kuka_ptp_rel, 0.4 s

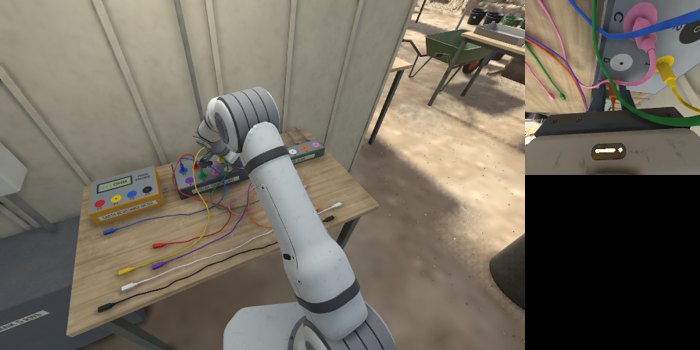R joints -24 50 83 -41 47 105, 701 173 82, 31 -39 -87, 79 62 0, 24. Torso joints 500. Base. Camera 4 143 732, 69 -7 -72, -9 -100 0

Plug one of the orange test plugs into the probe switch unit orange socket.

PTP_REL {A1 -0.43, A2 -1.93, A3 0.26, A4 1.03, A5 1.47, A6 -1.12}
